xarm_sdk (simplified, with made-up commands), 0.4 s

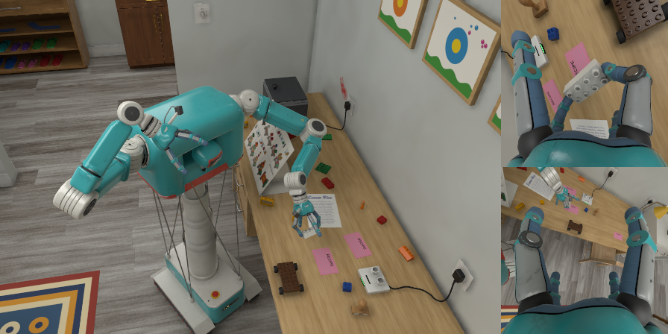R 314 -180 608, 51 55 -67, 62 -77 -16, 126, tips 0 -73 123, 72 0 123, 0 72 123, -72 0 123. L 525 194 139, 57 -11 -82, -26 -96 -5, 56, tips 0 38 123, 85 0 117, 0 -32 122, -85 0 117. Base. Camera 1159 -678 1412, -56 49 -67, 65 76 1
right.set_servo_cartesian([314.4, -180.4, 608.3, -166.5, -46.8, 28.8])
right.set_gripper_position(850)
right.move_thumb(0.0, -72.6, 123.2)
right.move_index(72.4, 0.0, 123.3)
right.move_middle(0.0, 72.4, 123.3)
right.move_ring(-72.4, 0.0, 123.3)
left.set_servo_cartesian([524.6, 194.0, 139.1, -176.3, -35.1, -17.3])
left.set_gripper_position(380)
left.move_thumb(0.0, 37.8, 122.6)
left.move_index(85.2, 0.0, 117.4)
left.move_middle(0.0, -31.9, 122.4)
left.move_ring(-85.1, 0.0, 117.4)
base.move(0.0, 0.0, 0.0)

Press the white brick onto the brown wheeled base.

right.set_servo_cartesian([313.7, -180.7, 608.5, -166.5, -46.8, 28.8])
left.set_servo_cartesian([523.7, 194.5, 140.1, -176.3, -35.1, -17.2])
left.set_gripper_position(281)
left.move_thumb(0.0, 1.5, 104.9)
left.move_index(85.0, 0.0, 117.8)
left.move_middle(0.0, 14.8, 89.9)
left.move_ring(-85.0, 0.0, 117.9)
base.move(0.2, 2.5, -2.9)
